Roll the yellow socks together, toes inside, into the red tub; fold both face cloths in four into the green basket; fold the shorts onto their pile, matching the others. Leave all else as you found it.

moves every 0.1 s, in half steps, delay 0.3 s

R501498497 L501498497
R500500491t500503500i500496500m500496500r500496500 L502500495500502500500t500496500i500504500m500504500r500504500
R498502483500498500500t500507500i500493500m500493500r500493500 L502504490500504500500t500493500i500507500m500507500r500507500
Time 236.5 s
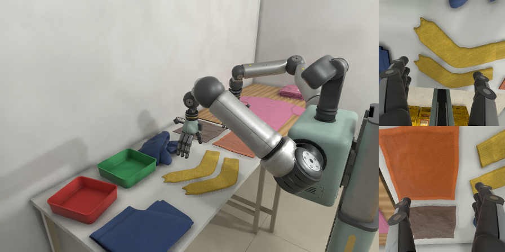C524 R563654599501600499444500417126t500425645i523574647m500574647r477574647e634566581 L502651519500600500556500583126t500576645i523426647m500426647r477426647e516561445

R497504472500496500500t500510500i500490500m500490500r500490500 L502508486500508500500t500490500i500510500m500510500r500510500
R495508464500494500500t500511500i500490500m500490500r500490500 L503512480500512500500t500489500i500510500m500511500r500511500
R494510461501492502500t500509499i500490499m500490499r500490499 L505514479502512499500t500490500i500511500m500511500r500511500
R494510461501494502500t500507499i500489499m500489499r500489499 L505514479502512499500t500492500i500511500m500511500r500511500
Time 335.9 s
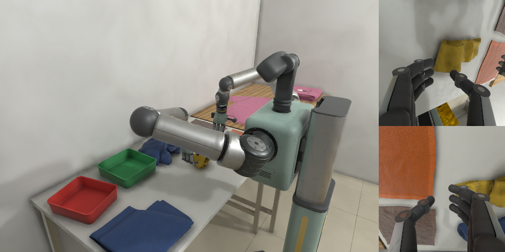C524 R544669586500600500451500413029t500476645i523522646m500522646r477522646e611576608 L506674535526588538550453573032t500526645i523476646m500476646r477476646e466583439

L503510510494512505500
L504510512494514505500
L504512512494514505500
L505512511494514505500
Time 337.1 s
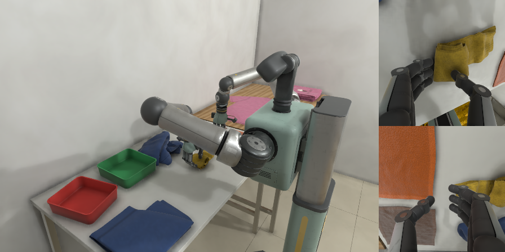C524 R544669587500600500451500413029t500476645i523522646m500522646r477522646e611576608 L508683542525594521571467562036t500527645i523474646m500474646r477474647e471582460

hold
hold
L501500497
hold
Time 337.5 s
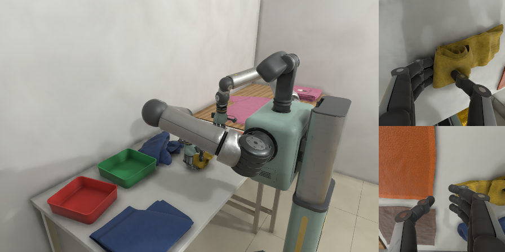C524 R544669586500600500451500413029t500476645i523522646m500522646r477522646e611576608 L509687543525594521572467562036t500527645i523474646m500474646r477474647e471585462

Lt500497500i500503500m500503500r500503500
Lt500496500i500505500m500505500r500505500
Lt500496500
L501500497t500496500i500504500m500505500r500505500
Lt500496500i500504500m500505500r500505500
Lt500496500i500504500m500505500r500505500
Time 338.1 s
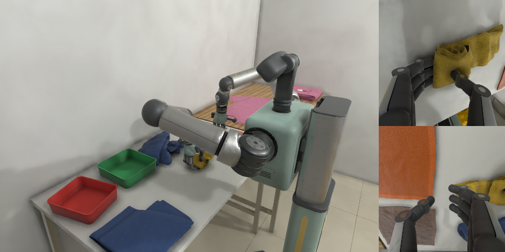C524 R544669586500600500451500413029t500476645i523522646m500522646r477522646e611576608 L509687543525594521572467562031t500526645i523477646m500477646r477477647e471585462

L501500497t500496500i500504500m500505500r500505500
Lt500495500i500504500m500505500r500505500
Li500504500m500505500r500505500
Lt500495500i500505500m500505500r500505500
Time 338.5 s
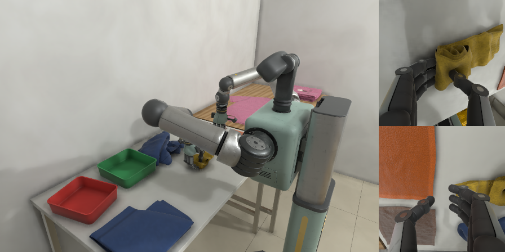C524 R544669586500600500451500413029t500476645i523522646m500522646r477522646e611576608 L509687543525594521572467562023t500522645i523481646m500482647r477482647e471585462

Lt500495500i500505500m500505500r500505500
Lt500495500i500505500
Lt500495500i500504500
Lt500495500
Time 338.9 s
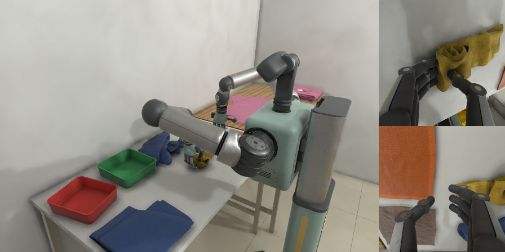C524 R544669586500600500451500413029t500476645i523522646m500522646r477522646e611576608 L509687543525594521572467562015t500519645i523485646m500487647r477487647e471585462

Lt500495498i500502499m500503499r500503499
Lt500487494i500507497m500508497r500507497
Lt500481491i500510496m500512496r500511496
L502502499t500485493i500508497m500510496r500508497
Lt500488494i500505498m500509496r500505498
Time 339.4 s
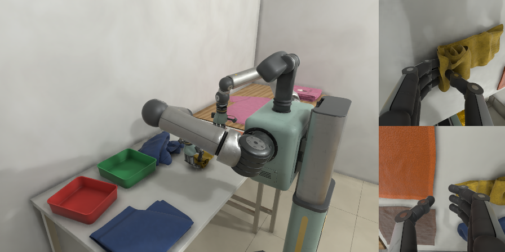C524 R544669586500600500451500413029t500476645i523522646m500522646r477522646e611576608 L509687543525594521572467562007t500514645i523490646m500490647r477491646e471585462

L501502497t500490496i500503499m500509497r500502500
L501502497t500492497m500508497r500501500
Li500502500
L504502498t500493497
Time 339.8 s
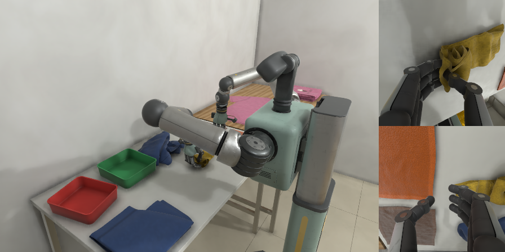C524 R544669586500600500451500413029t500476645i523522646m500522646r477522646e611576608 L509687543525595521572467562004t500511643i523494645m500489647r477496645e471585462

L504504498t500494498i500501500m500507498r500501500
Lt500495498
Lr500500501
Lt500496499m500506498
Lt500497499i500501500
Lr500500499
Lt500498500m500505499
Li500501500r500499500
Lt500499500i500500499
L498502492t500493497i500503498m500507497r500502499
L491500482t500484493i500508497m500512495r500507497
L483498471500498500500t500477487i500512495m500516492r500512494
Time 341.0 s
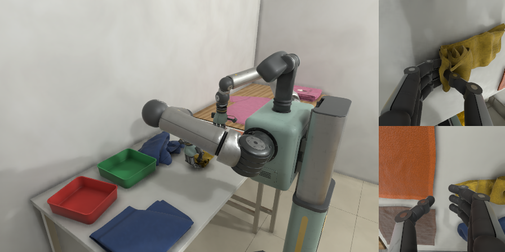C524 R544669586500600500451500413029t500476645i523522646m500522646r477522646e611576608 L509688543525594521572467562005t500512644i523492646m500490648r477495646e471585462

L475496459500496500500
L471494452t500478488r500509496e489488456
L469492453500498500500m500517493
L474490457499496503500
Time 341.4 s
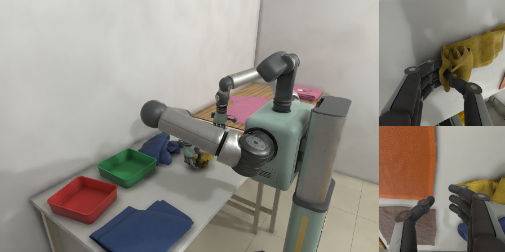C524 R544669587500600500451500413029t500476645i523522646m500522646r477522646e611576608 L507687539525594521571467562003t500510644i523496645m500490648r477499644e469585456

L479486463496494504500
L486480478493494508500
L495478491489494510500
L503476501488494513500
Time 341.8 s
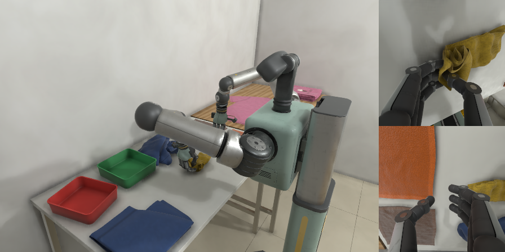C524 R544669586500600500451500413029t500476645i523522646m500522646r477522646e611576608 L501686529524595521570468564002t500509643i523497645m500489648r477501643e467582447

L506476504488492513500
L508480507488492511500
L510484511488492511500
L510486515488492511500
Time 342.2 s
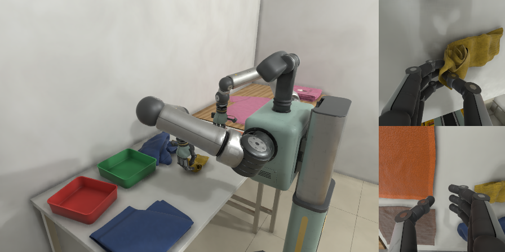C524 R544669586500600500451500413029t500476645i523522646m500522646r477522646e611576608 L499682528516597516569477569002t500508643i523497645m500489648r477501643e470577450

L512490514488492511500
L513490516488492511500
L513490516488492511500i500508496m500519492
L513492516488492511500
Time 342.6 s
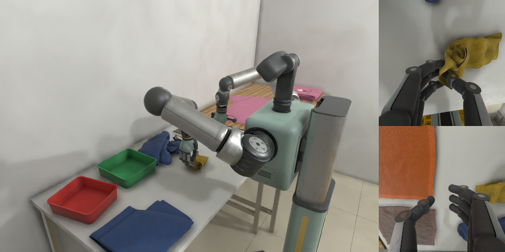C524 R544669586500600500451500413029t500476645i523522646m500522646r477522646e611576608 L501678530508599507565489575002t500508643i523497645m500488648r477501643e475572460

L512494519488492511500
L513496521488490511500
L514498524488490511500
L515502526488490508500t500481489
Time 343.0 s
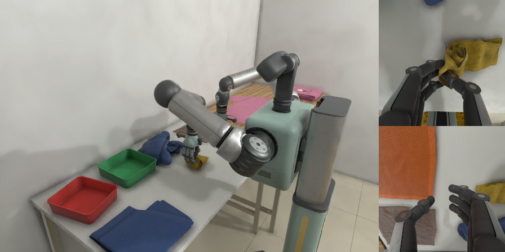C524 R544669587500600500451500413029t500476645i523522646m500522646r477522646e611576608 L503676534499600498561502579002t500508643i523497645m500488648r477502643e483570472

L516508528488490508500
L515512526488490508500
L517516525490490507500
L513518521492492506500
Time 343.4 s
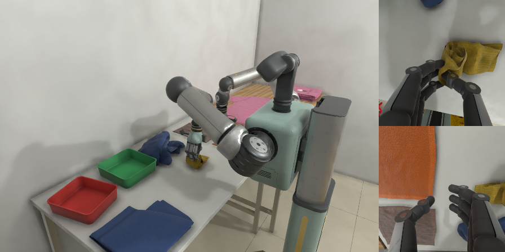C524 R544669587500600500451500413029t500476645i523522646m500522646r477522646e611576608 L506676540493599488555514583002t500507643i523497645m500488648r477502643e492570484

L510516515494494505500
L506510508496496502500
hold
hold
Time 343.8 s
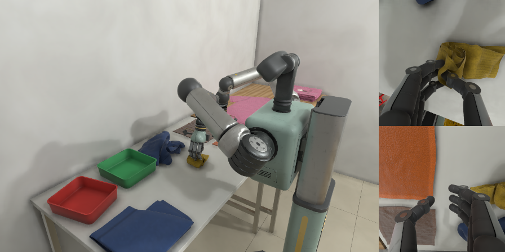C524 R544669587500600500451500413029t500476645i523522646m500522646r477522646e611576608 L509680545489597479547524585002t500507643i523497645m500488649r477502643e502575495

L501498497
hold
hold
hold
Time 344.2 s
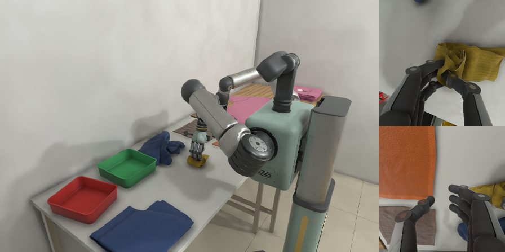C524 R544669586500600500451500413029t500476645i523522646m500522646r477522646e611576608 L510681546488597477546526585002t500507643i523497645m500488649r477502643e504576498

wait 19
L501498502
L502498508504498498500
L503498514505498497500
L503500519507498496500
L504502521507498496500
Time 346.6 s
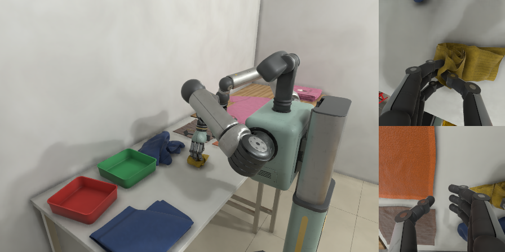C524 R544669586500600500451500413029t500476645i523522646m500522646r477522646e611576608 L510681547488597477546526585002t500507642i523497645m500488649r477502643e505576498

L503502519505498497500
L505506518504498498500
L503508514504498498500
L503506510504498498500
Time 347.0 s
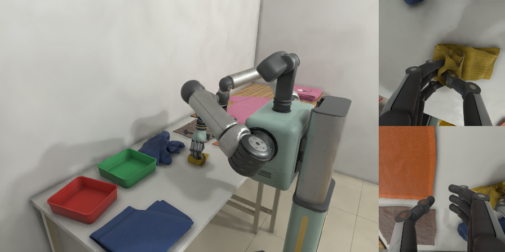C524 R544669586500600500451500413029t500476645i523522646m500522646r477522646e611576608 L511681552491598482545520587002t500507642i523497645m500488649r477502643e504578498

L503504505
hold
L502502499
hold
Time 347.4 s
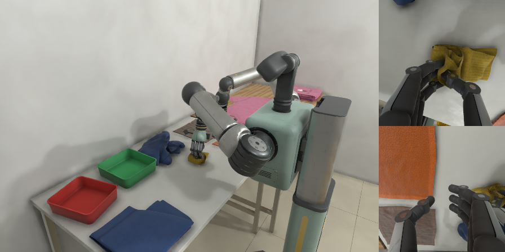C524 R544669587500600500451500413029t500476645i523522646m500522646r477522646e611576608 L511683555493598484544518588002t500507642i523497645m500488649r477502643e505579500

hold
hold
hold
hold
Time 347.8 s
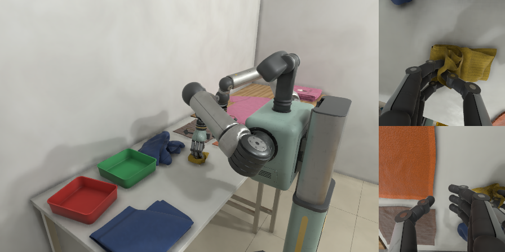C524 R544669586500600500451500413029t500476645i523522646m500522646r477522646e611576608 L512683556493598484544518588002t500507642i523497645m500488649r477502643e505580500

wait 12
L491496482
L477490464503502501500
L465486448503504501500
L459484436498506501500
L456488430493506504500
L459492433488506506500
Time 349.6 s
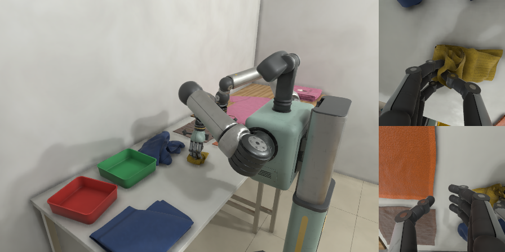C524 R544669587500600500451500413029t500476645i523522646m500522646r477522646e611576608 L509682551492599485545517588002t500507642i523497645m500488649r477502643e502578497

L458494434487506509500e495480482
L457494432485506510500
L456494430485506510500
L459496431484506508500
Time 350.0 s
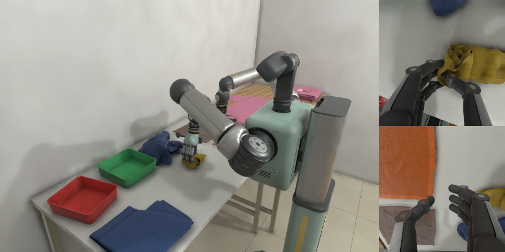C524 R544669587500600500451500413029t500476645i523522646m500522646r477522646e611576608 L498680535487597478549525584002t500507642i523497645m500488649r477502643e494572487

L457496432484506508500
L458494434485508510500
L459494438482508514500e521478505
L461492441479506515500e538478521
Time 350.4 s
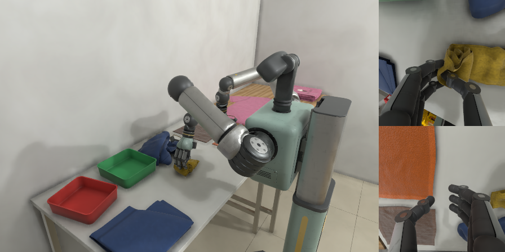C524 R544669586500600500451500413029t500476645i523522646m500522646r477522646e611576608 L489679522481593469550537578002t500507642i523497645m500488649r477502643e493569484

L466490446477504516500
L467492447479504515500
L465494448480506514500
L468494454482506514500
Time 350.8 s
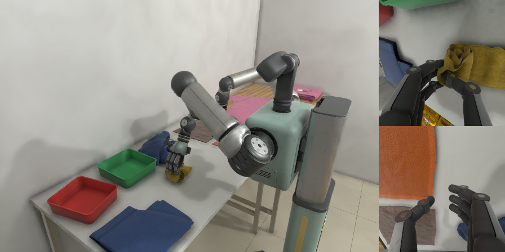C524 R544669586500600500451500413029t500476645i523522646m500522646r477522646e611576608 L480678509470585458550552569002t500506642i523497645m500487649r477502643e496565484

L477494464486504512500
L487496475491502509500
L493496486496500504500
hold
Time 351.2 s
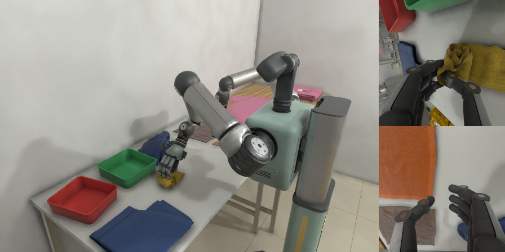C524 R544669586500600500451500413029t500476645i523522646m500522646r477522646e611576608 L472676498460575447546566559001t500506642i523497645m500487649r477502643e499566487

L501500497
hold
hold
hold
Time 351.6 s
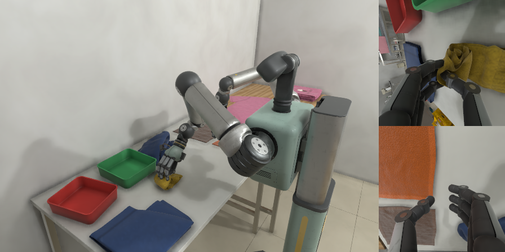C524 R544669586500600500451500413029t500476645i523522646m500522646r477522646e611576608 L471676496457572445544570557001t500506642i523497645m500487649r477502643e500566488

L504500503498500501500
L505502511496498502500
L508506516497496504500
L509508518496496504500
L510510520496496504500
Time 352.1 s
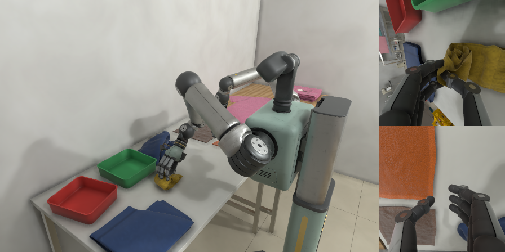C524 R544669586500600500451500413029t500476645i523522646m500522646r477522646e611576608 L471676497457571444544570556001t500506642i523497645m500487649r477502643e501568490

L510510520
L509510518500496500500
L508514516500496500500
L506514517500496500500
